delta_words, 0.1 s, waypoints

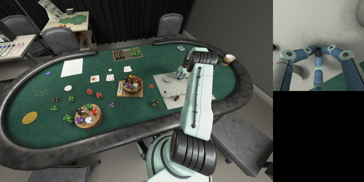R 431 692 636, 0 100 0, -49 0 87, 14, tips 0 -16 147, 13 7 147, -13 8 147. Base. Camera 1477, 0 83 56, 100 0 0

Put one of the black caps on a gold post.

R up 3 close 10t500520488i474486480m526485480 B500500500
